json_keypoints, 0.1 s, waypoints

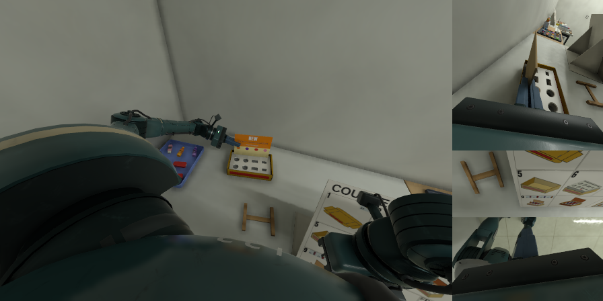R 269 -68 199, 0 0 -100, 54 -84 0, 0. L 531 375 97, 50 -80 -34, -84 -54 4, 2. Base. Head 42 44. Camera 91 55 569, 54 48 -69, 67 -74 0
{"right": {"points": [269.3, -67.8, 319.1, 263.3, -59.7, 199.1, 274.1, -76.5, 199.1]}, "left": {"points": [471.6, 471.2, 137.5, 521.8, 369.2, 97.8, 540.4, 381.1, 96.8]}, "base": [0.0, 0.0, 0.000], "head": [0.731, 0.761]}

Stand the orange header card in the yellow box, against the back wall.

{"right": {"points": [269.4, -67.4, 318.3, 263.5, -60.1, 198.2, 274.4, -77.1, 198.3]}, "left": {"points": [467.6, 467.3, 127.9, 519.6, 367.0, 86.1, 536.4, 377.8, 85.9]}, "base": [-0.1, -0.1, -0.001], "head": [0.729, 0.762]}
